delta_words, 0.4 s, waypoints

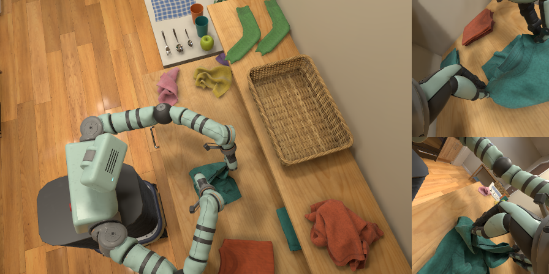R -71 1230 299, -7 98 19, -31 -21 93, 0, tips 13 31 105, 18 41 105, 5 39 106. L 57 1233 369, -8 99 13, -48 -15 86, 0, tips 13 -31 106, 19 -42 106, 6 -41 106. Base. Camera 2130, -3 93 38, 100 4 0

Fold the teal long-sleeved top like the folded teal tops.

R left 9 up 23 away 28 tipnear 3 tipright 1t502525490i498484492m499491495 L left 9 up 21 away 22 tipnear 2 cw 1 tipright 1t502472488i497517492m498509495 B500500500
